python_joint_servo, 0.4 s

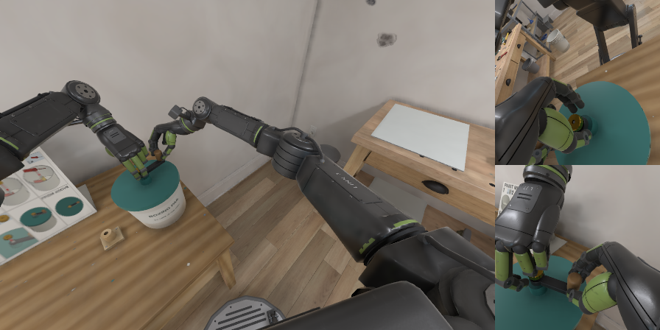R joints 79 0 -72 43 111 -52 -10, 592 155 232, -32 49 -81, 69 71 16, 15, tips 15 32 124, 25 63 125, 6 61 124, -10 43 56, -22 41 51. L joints 94 28 -95 46 128 -107 -115, 531 221 231, 0 -1 -100, 75 67 0, 35, tips 15 -22 124, 24 -72 126, 7 -72 126, -10 -40 66, -22 -39 59. Torso joints 470. Base. Camera 104 -19 621, 68 -18 -72, -25 -97 0
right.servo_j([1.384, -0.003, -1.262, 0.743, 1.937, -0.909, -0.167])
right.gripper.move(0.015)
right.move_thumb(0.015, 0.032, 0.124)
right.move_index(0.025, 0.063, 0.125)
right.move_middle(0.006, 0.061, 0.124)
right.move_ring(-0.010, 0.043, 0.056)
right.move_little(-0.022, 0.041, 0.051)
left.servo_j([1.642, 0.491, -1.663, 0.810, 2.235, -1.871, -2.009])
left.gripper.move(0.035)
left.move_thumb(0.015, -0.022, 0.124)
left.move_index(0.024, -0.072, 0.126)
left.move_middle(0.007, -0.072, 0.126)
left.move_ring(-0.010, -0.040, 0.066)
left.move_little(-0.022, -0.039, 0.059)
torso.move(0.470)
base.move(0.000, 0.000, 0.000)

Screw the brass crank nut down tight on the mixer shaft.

right.servo_j([1.411, -0.002, -1.291, 0.769, 1.899, -0.903, -0.128])
right.gripper.move(0.000)
right.move_thumb(0.019, 0.061, 0.111)
right.move_index(0.022, 0.047, 0.119)
right.move_middle(0.005, 0.048, 0.118)
right.move_ring(-0.011, 0.043, 0.055)
right.move_little(-0.021, 0.041, 0.052)
left.servo_j([1.642, 0.490, -1.663, 0.809, 2.235, -1.871, -2.010])
left.move_little(-0.021, -0.039, 0.059)
